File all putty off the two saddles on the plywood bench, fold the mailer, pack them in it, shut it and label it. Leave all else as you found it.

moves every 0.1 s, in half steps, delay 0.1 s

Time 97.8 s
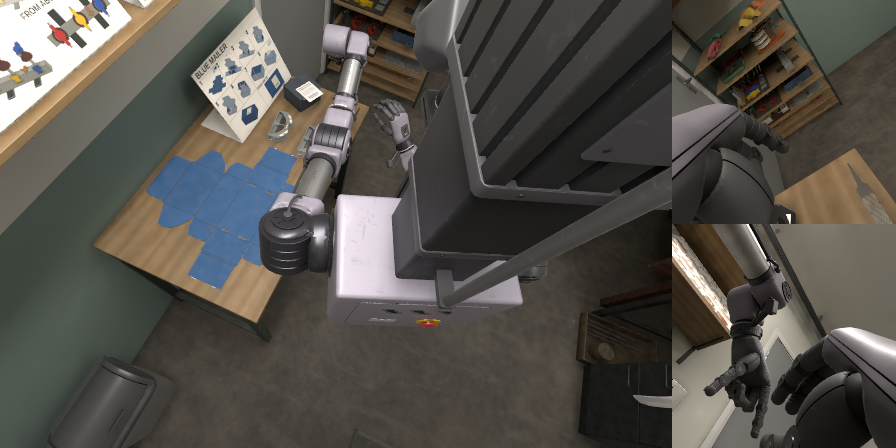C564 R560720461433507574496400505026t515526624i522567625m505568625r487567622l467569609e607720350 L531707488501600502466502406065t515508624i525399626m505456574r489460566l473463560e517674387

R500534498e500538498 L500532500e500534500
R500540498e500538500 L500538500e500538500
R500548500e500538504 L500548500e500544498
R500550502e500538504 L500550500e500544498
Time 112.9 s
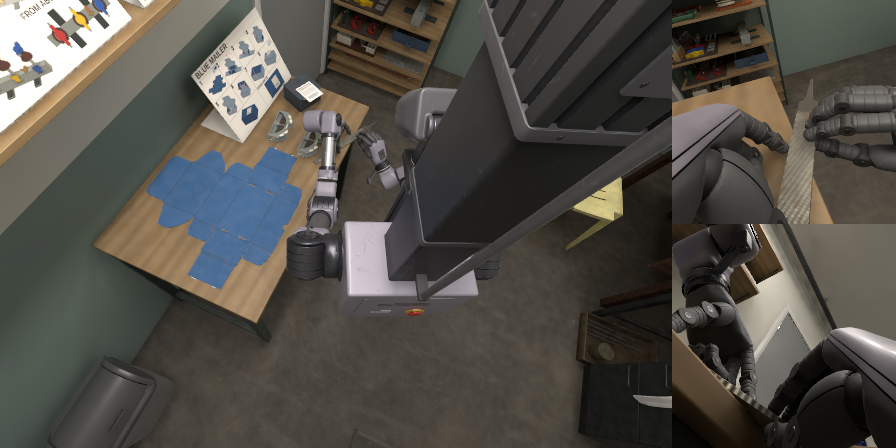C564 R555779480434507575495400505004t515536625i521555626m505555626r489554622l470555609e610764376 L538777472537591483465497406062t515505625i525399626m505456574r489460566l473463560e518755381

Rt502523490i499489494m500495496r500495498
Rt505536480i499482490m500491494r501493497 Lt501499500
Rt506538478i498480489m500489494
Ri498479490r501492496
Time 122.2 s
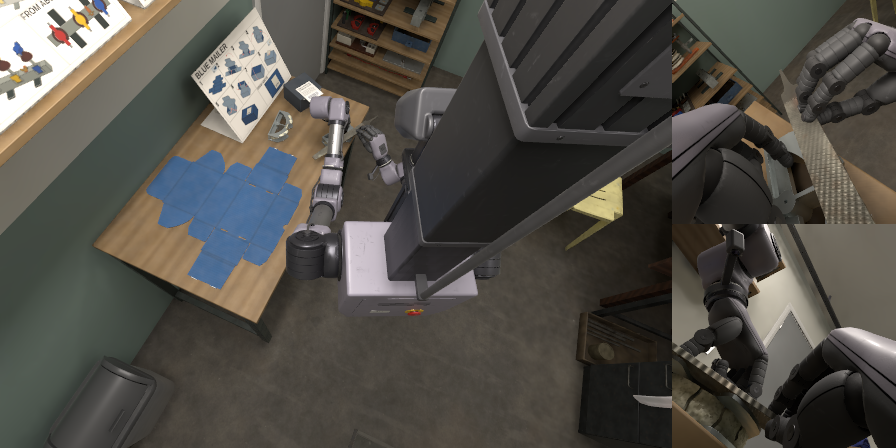C564 R555771481434510575494400507000t516539624i521553625m505554625r489553621l471550609e609768371 L533771480500600500432500426046t512498626i524416627m505456572r489460564l473462558e522747388

R508500504t507536480 Lt503507499
R471500473
R451502455
R457502459
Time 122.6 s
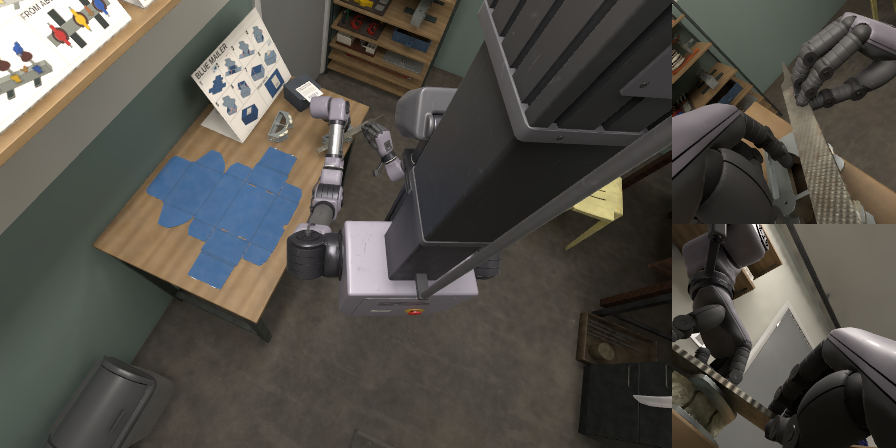C564 R558771484434510575493401507000t516539624i521553625m505553625r489552621l471550609e611767373 L533771480500600500432500426046t512499626i524417627m505456573r489460564l473462558e522747388

R494502490
R531502523
R551502539
R545502535
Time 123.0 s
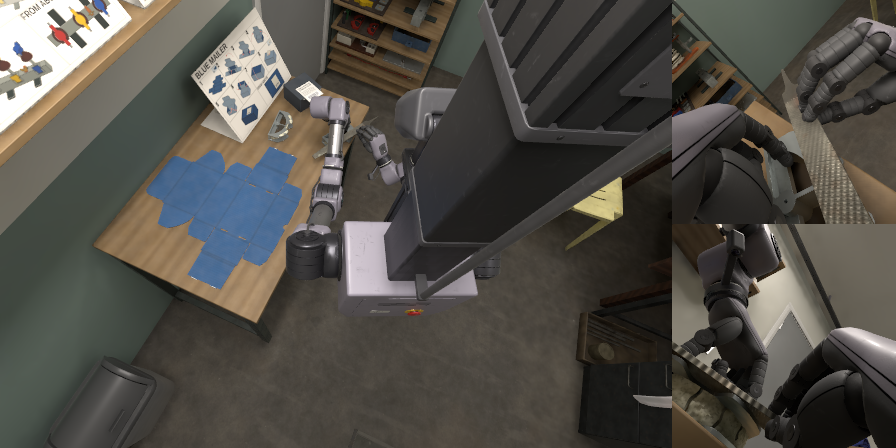C564 R556771481434510575493400507000t516539624i521553625m505553625r489553621l471550609e609768371 L533771480500600500432500426046t512498626i524416627m505456573r489460564l473462558e522747388

R510500504
R471500471
R451502455
R457502461
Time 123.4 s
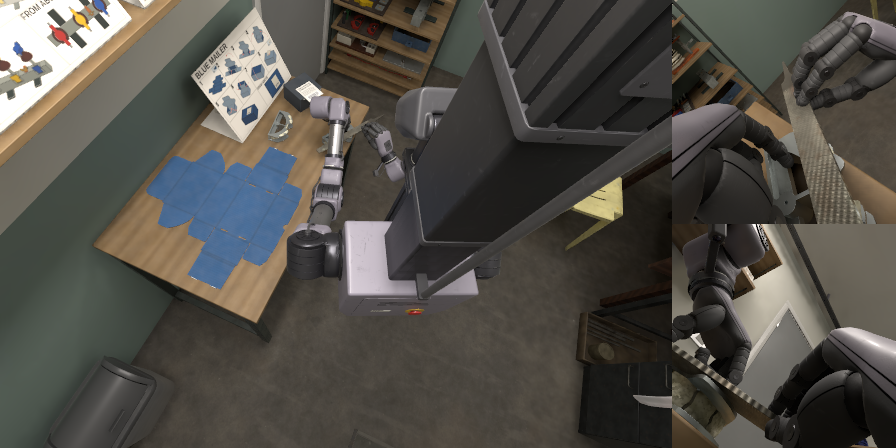C564 R558771483434510575493401508000t516539624i521553625m505553625r489552621l471550609e611767373 L533771480500600500433500426046t512499626i524417627m505456573r489460564l473462558e522747388

R494502492
R531502523
R551502539
R549502537
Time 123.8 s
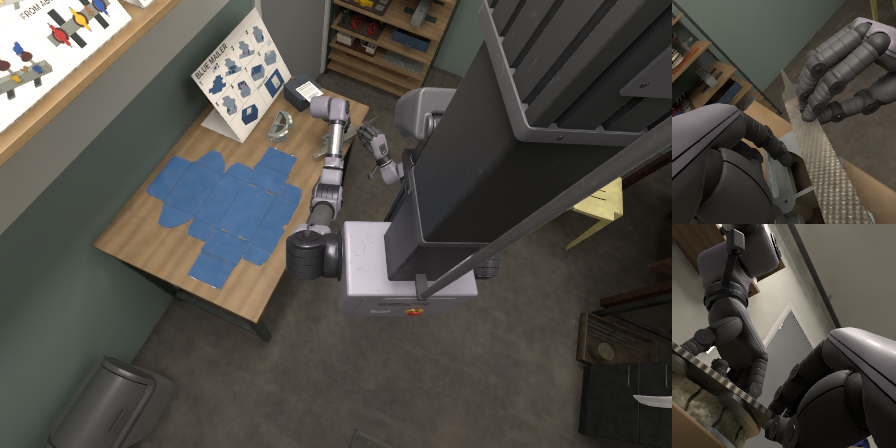C564 R556771481434510575493400507000t516539624i521553625m505553625r489553621l471550609e609768371 L533771480500600500433500426046t512498626i524416627m505456573r489460564l473462558e522747388

R529500521
Rt506537479r500494497
hold
hold
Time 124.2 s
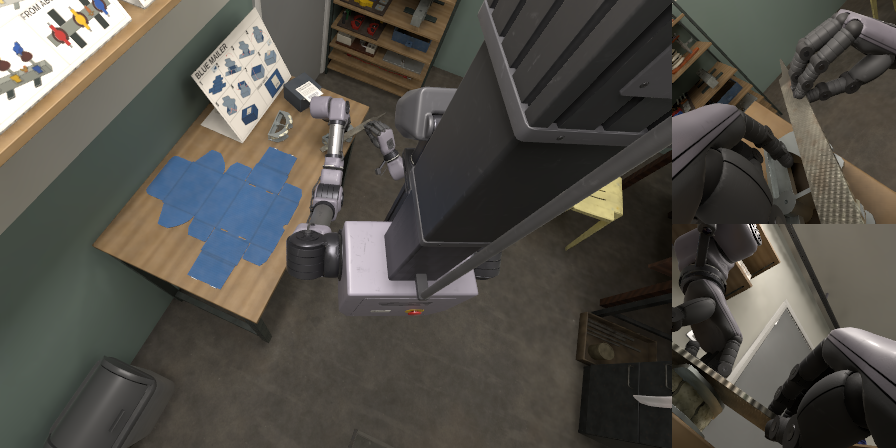C564 R562771487434510575493401508000t516539624i521553625m505553625r489552621l471550609e614764377 L533771480500600500433500426046t512498626i524416627m505456573r489460564l473462558e522747388

R481502481
R459502463
R451502453
R459502459
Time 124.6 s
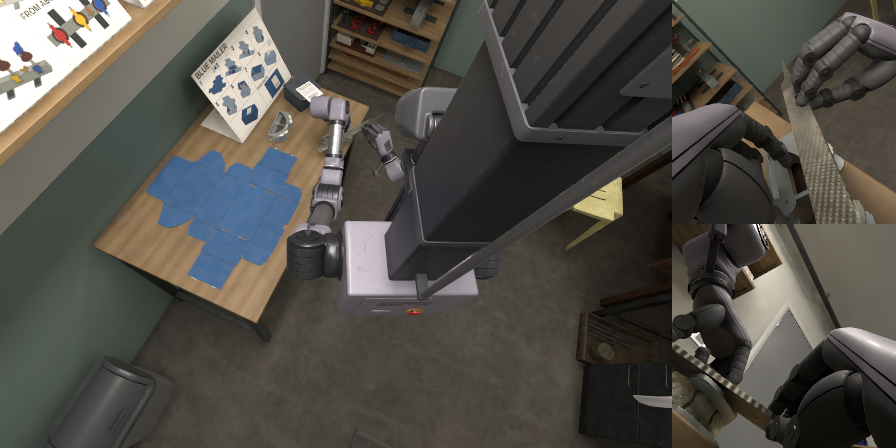C564 R558771484434510575493401508000t516539624i521553625m505553625r489553621l471550609e611767373 L533771480500600500433500426046t512498626i524417627m505456573r489460564l473462558e522747388

R494502492
R531502523
R551502539
R547502537
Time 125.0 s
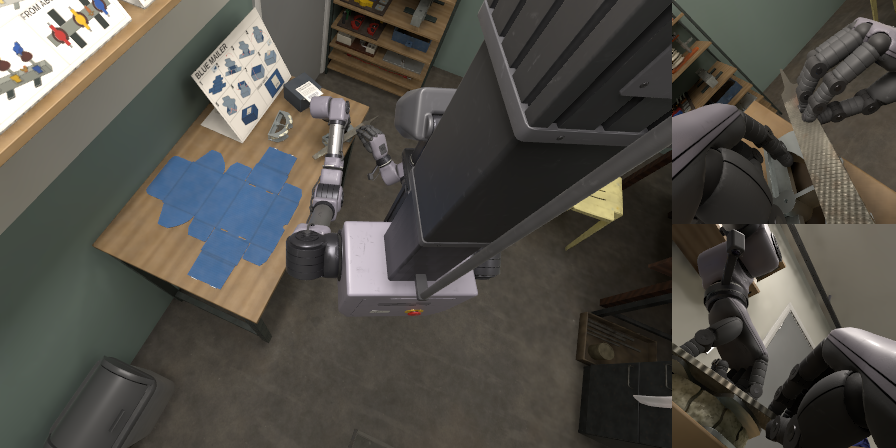C564 R555771481434510575493400507000t515539624i521553625m505554625r489553621l471550609e609768371 L533771480500600500433500426046t512497626i524416627m505456573r489460564l473462558e522747388

R508502504
R471500471
R451502455
R457502461
